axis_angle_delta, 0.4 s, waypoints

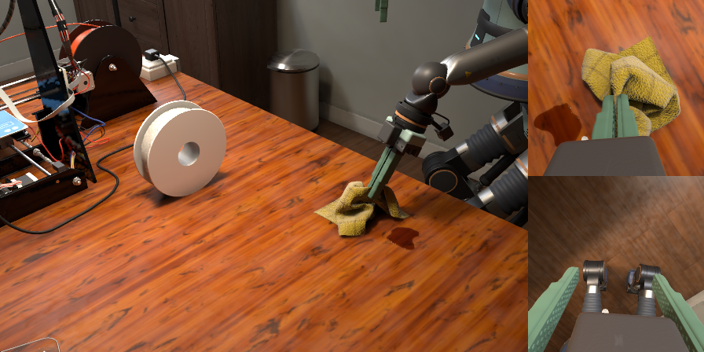R 408 51 979, 0 0 -100, 0 -100 0, 80. L 487 624 817, 43 19 -88, 39 -92 -1, 2. Camera 641 1621 1475, 4 -85 -53, -100 -3 -4

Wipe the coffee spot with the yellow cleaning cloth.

right position: 0.0 0.0 0.0
left position: -4.4 3.6 -3.4; rotation: 0.97 -0.23 -0.06 0.5; gripper: 0.0
